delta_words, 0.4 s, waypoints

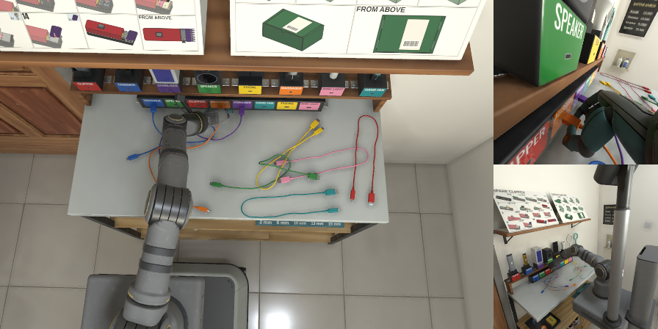R -87 1120 518, 5 84 54, 100 -8 4, 6, tips 15 26 91, 15 50 92, 5 38 52. Base. Camera 1145, 0 96 29, 100 0 0

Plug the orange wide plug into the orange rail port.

R away 1 tipaway 0 close 2t500500500i500500500m500500499 B500500500
